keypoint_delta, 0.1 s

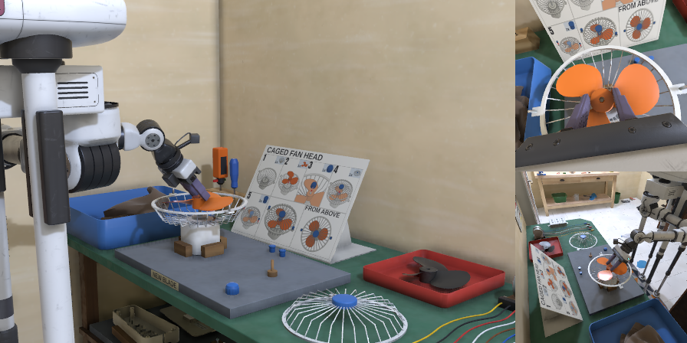R -155 349 1660, 50 76 42, 65 -1 -76, 41. Base. Camera 530, 0 17 99, 100 0 0

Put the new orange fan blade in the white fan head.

R500512500506500492494500508
